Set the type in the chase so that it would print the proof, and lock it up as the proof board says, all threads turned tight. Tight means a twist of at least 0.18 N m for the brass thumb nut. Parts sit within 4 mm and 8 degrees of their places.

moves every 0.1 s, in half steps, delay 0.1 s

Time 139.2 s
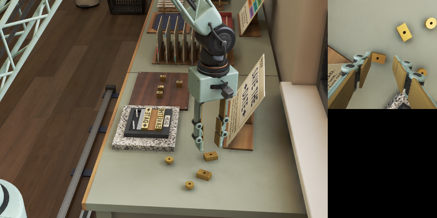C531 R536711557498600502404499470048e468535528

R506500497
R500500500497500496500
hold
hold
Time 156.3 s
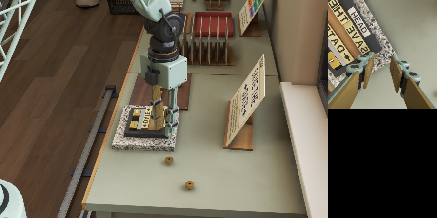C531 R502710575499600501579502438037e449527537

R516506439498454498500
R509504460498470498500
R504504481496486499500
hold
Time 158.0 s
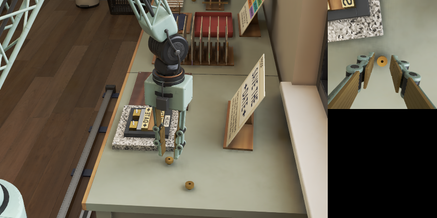C531 R503720558500600500594500465037e457530533

R500516500
hold
R500500500
hold
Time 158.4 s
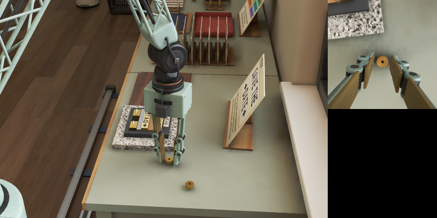C531 R503722558500600500594500465037e458531534

hold
R500500500500500500480
hold
hold
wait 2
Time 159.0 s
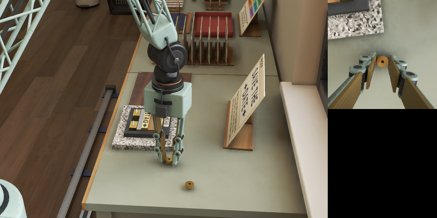C531 R503722558500600500594500465025e458531534

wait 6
R500498500
hold
hold
hold
R500480500
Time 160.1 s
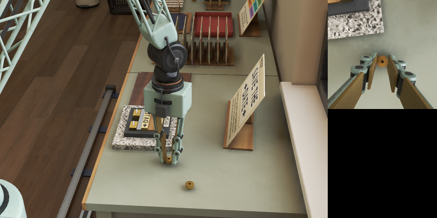C531 R503722558500600500594500465025e458531534

R498460502500496500500
R486454514500480500500
R472468528500460500500
R455476542500440500500
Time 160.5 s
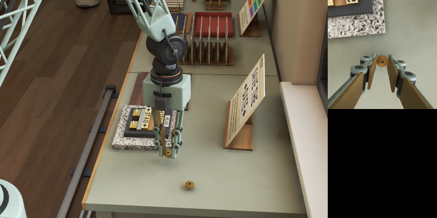C531 R501714560500600500597500475025e450526532

R447480552500426500500
R443480556500420502500
R445482558501420504500
R450484561503418504500
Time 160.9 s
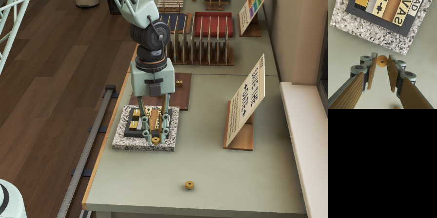C531 R488709572501600499593499538025e440523538

R456486565503418504500
R463488566503420504500
R469492569503420504500
R476494574502418502500
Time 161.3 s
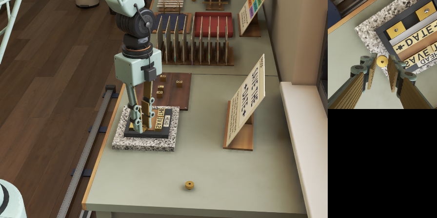C531 R481707585501600499560500580025e434522544

R482496575502418502500
R488498578502418502500
R491500580503420504500
R495502579502422502500
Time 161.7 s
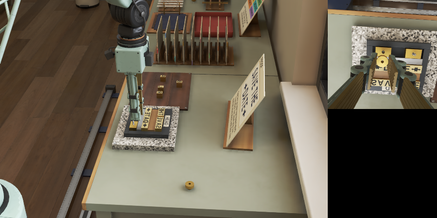C531 R477706601501600498501502600025e431525553

R496500573504428501500
R498500557504446501500
R499502534504464501500
R500500518504482499500
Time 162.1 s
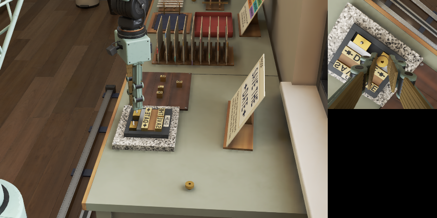C531 R476706616500600499453501588025e431528560

R501500506
hold
hold
hold
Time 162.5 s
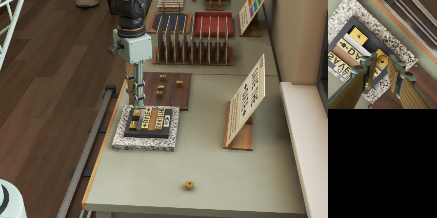C531 R476706617501600500451500587025e431528560

R500504500
R500508500
R502510500
R502510500
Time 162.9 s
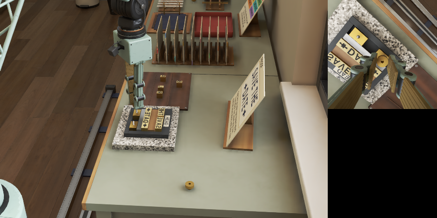C531 R476707617500600500451500587025e432529561

R500512500
R498512500
R500512500
R500510500
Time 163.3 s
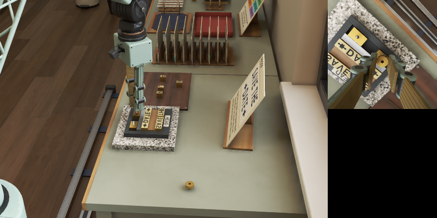C531 R476710617501600500451500587025e433530562

R500506500
R500500500
hold
hold
hold
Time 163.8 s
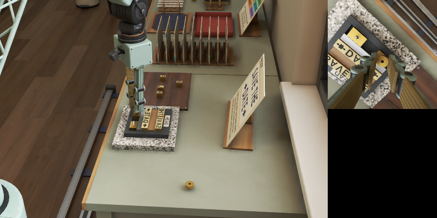C531 R476710616501600500451500587025e433530562

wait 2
R502500500500534500500
R502500500500568502500
R500500500500582500500
R500500500500582500500
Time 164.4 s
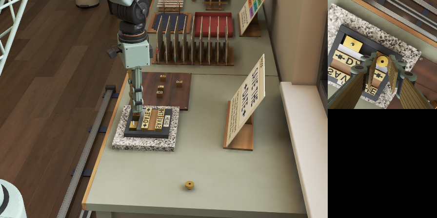C531 R476710616500600500490500600025e433530562

R500500500500580500500
R500500500500580500500
R500500500500582500500
R500500500500580500500
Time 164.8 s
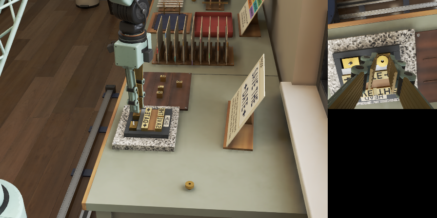C531 R476710616500600500550500587023e433530562

R500500500500580500500
R500500502500582500504
R500500502502582500500
R500500502502580500500
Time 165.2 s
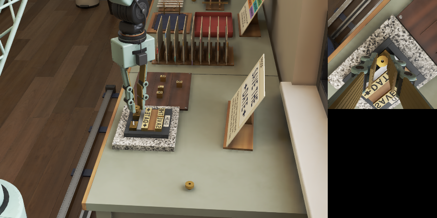C531 R476710616500600500591500542023e433530562

R500500502502580500500
R500500502500582500500
R502500502500582500500
R502500502500582500500
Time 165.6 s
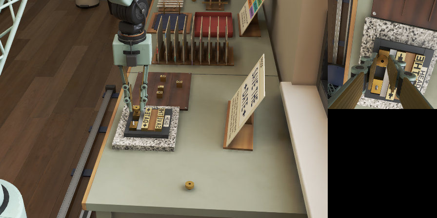C531 R476710616500600499597500474023e433530562

R502500502502580500500
R502500502502580500500
R502500502502582500500
R502500502500582500500
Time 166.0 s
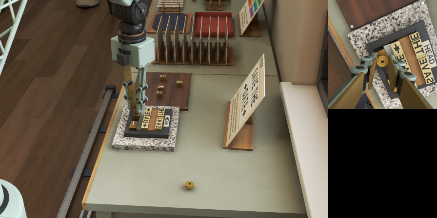C531 R476711616500600500564500423023e433530562

R502500502500580500500
R502500502500580500500
R504500501500582498500
R504500499500582498500
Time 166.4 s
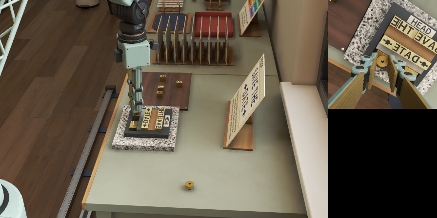C531 R476711616500600499507499400023e433530563

R504500499502582500500
R504500499502582500500
R504500499500580498500
R502500500498580498500
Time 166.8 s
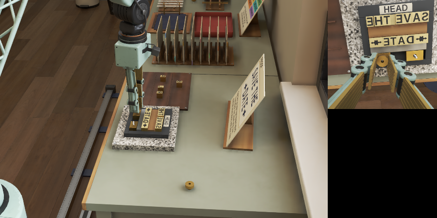C531 R476711617500600500455500411023e433530562

R502500500500582500500
R502500500500582500500
R502500498500580500500
R502500498500580498500
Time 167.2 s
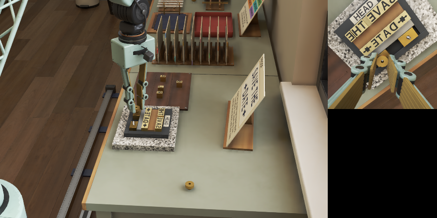C531 R476711617500600500412500453023e433530562

R502500498500582500500
R502500498500582500500
R502500498498578500500
R502500498500556500500
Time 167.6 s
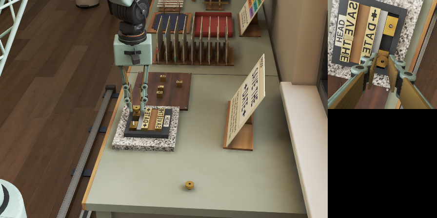C531 R476711617500600500401500513023e433530562

R502500498500532500510
R502500498500514500500
hold
hold
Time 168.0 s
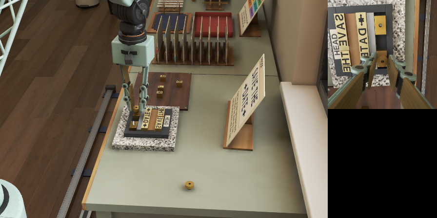C531 R476711616500600500404500528033e433530562

R498500500500496498500
R500500500500468498500
R500500500500436500500
R500500500500422500500
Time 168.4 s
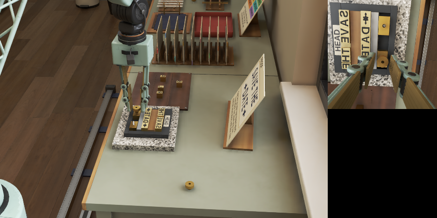C531 R476711616500600500400500504034e433530562

R500500500500420500500
R500500500500418500500
R500500502500418500500
R500500500500420500500
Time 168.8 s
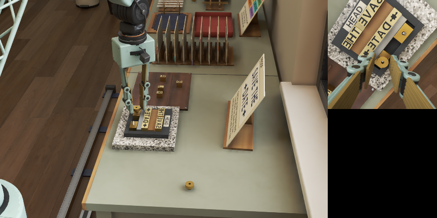C531 R476711616500600500417500445034e433530562

R500500500500420500500
R500500500500420500500
R500500500500418500500
R500500500500418500500
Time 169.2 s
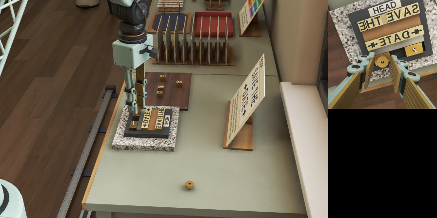C531 R476711616500600500464500407034e433530562

R500500500500420500500
R500500500500420498500
R500500500500418498500
R500500500500418500500
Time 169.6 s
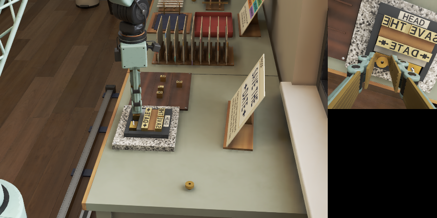C531 R476711616500600500525500403034e433530562

R500500500500420500500
R500500500500420500500
R500500500500420500500
R500500500500420500500
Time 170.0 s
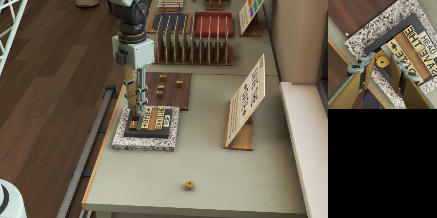C531 R476711616500600500581500441034e433530562

R500500500500418500500
R500500500500418498500
R500500500500420498500
R498500500500420500500
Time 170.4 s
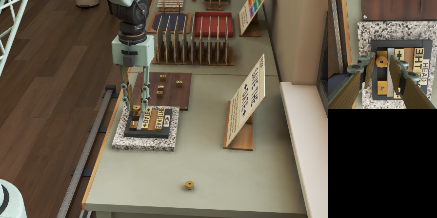C531 R476711616500600500600500491034e433530562

R500500500498418500500
R502500500498418500500
R500500500500420500500
R500500500500420500500
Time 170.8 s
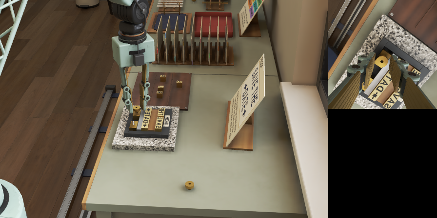C531 R476711616500600500582500557034e433530563

R500500500500420500500
R500500500500420500500
R500500498500420500500
R500500500500418500500
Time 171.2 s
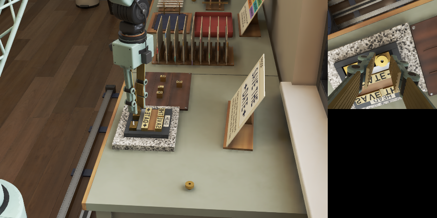C531 R476711616500600500534500594034e433530562

R500500500500418500500
R500500500500420500500
R500500500500420500500
R500500500500420500500
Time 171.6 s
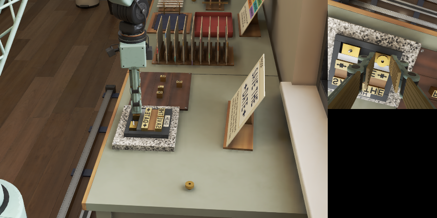C531 R476711616500600500480500598034e433530562

R500500500500440500500
R500500500500466500500
R500500500500486500500
hold
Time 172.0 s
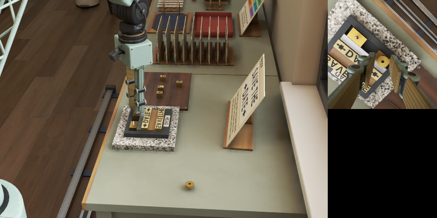C531 R476711616500600500451500587034e433530562

hold
R500500500500502500485
hold
R500500500500500500500
hold
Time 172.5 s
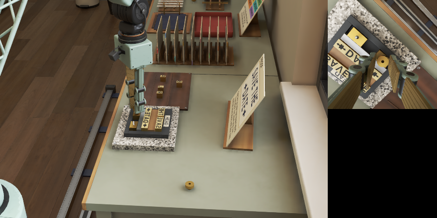C531 R476711617500600500451500587024e433530562

hold
R500500500500500500494
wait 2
R500500500500534500500
R500500498500568500500
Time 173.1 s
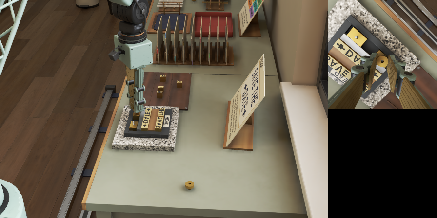C531 R476711616500600500467500595023e433530562

R500500498500580500500
R500500500500582500500
R500500500500582500500
R500500500500580500500
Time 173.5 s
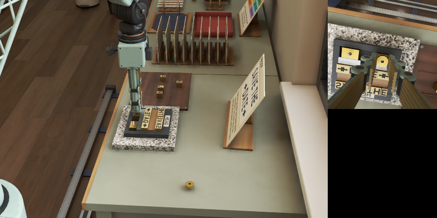C531 R476711616500600500528500596023e433530562

R500500500500580500500
R500500500500582500500
R500500500502582500500
R500500500500582500500
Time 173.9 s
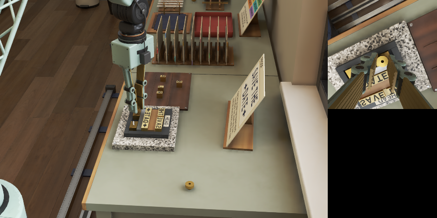C531 R476711616500600500579500562023e433530562

R500500500500580500500
R500500500500580500500
R500500500502582500500
R500500500500582500500
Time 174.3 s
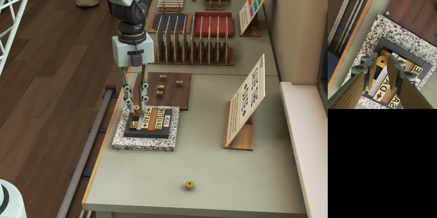C531 R476711616500600500599500512023e433530562

R502500500500580500500
R502500502500580500500
R502500500500582500500
R502500502500582500500
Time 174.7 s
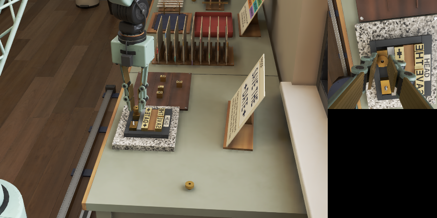C531 R476711616500600499584500446023e433530563

R502500500502580500500
R502500500502580500500
R502500500500582500500
R502500500500582500500
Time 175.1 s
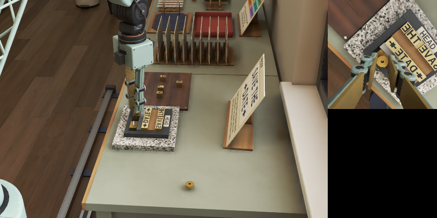C531 R476711616500600500537500407023e433530562

R502500500500580500500
R502500500500580498500
R502500500500580500500
R502500500500582500500
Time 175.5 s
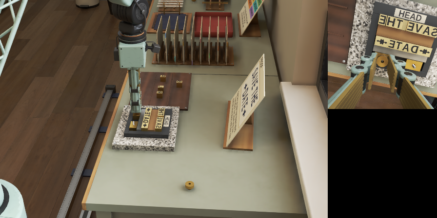C531 R476711616500600500477500403023e433530562

R502500500500582500500
R502500500500582498500
R502500500500580500500
R502500500500580500500
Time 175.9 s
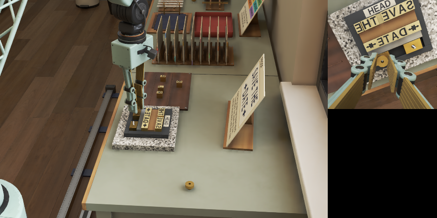C531 R476711617499600500425500434023e433530563

R502500498500582500500
R502500498500582498500
R502500498500580500500
R502500500500580500500
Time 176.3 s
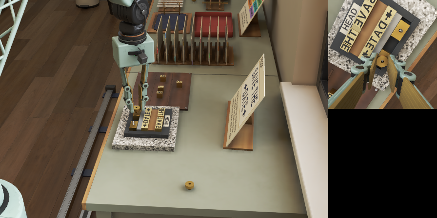C531 R476711617500600500402500483023e433530562

R502500498500578500500
R502500498500558500500
R502500498500532500510
R500500498498514500500
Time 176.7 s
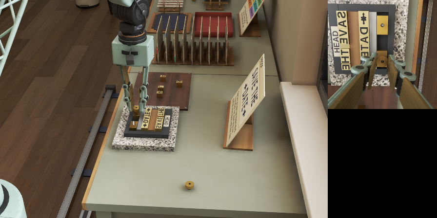C531 R476711616500600500404500527030e433530562

R500500500
hold
R500500500500494498500
R500500500500468498500
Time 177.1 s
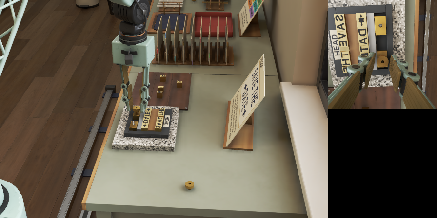C531 R476711616500600500403500523034e433530563

R500500500500438500500
R500500500500422500500
R500500500500418500500
R500500500500418500500
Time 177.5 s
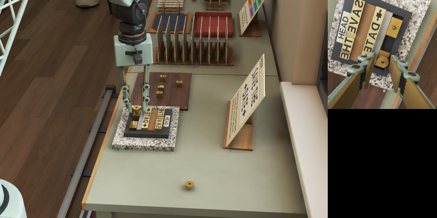C531 R476711616500600500404500473034e433530563

R502500500500418500500
R500500500500420500500
R500500500500420500500
R500500500500418500500
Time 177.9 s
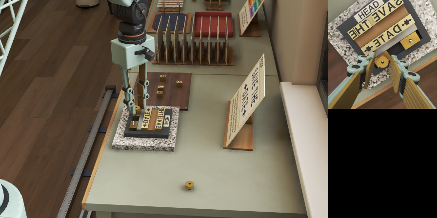C531 R476711616500600500437500422034e433530562

R500500500500418500500
R500500500500420500500
R500500500500420500500
R500500500500420500500
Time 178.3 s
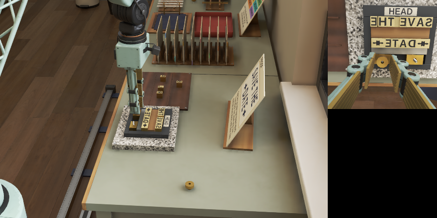C531 R476711616500600500494500400034e433530562

R500500500500418500500
R500500500498418500500
R500500500500420500500
R500500500500420500500
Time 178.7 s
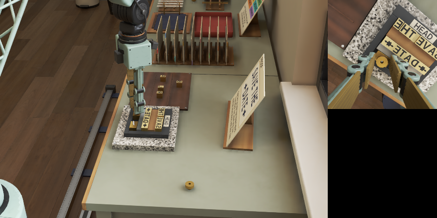C531 R476711617500600500553500415034e433530562

R500500498500420500500
R498500500500418500500
R500500500500418500500
R500500500500420500500
